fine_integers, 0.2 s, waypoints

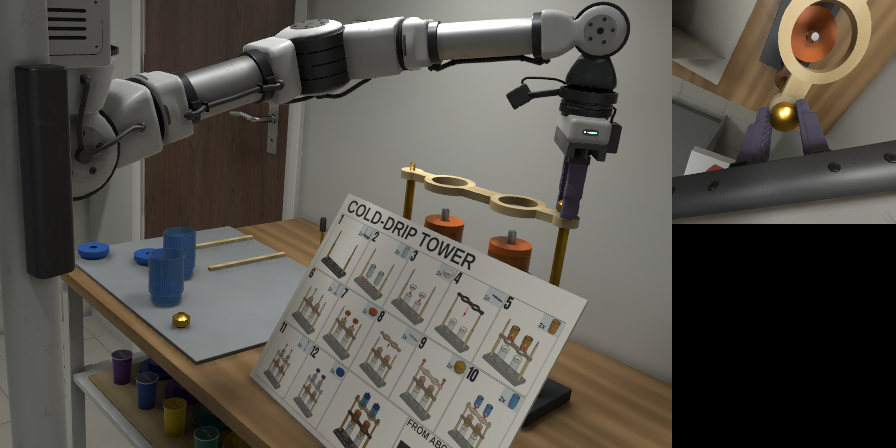R 722 -401 301, 0 0 -100, 88 48 0, 27. Base. Camera -219 -710 548, 77 56 -30, 60 -79 8
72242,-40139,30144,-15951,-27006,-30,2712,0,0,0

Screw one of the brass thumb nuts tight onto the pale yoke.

72288,-40361,30151,-22256,-22211,125,1904,-4,1,-3
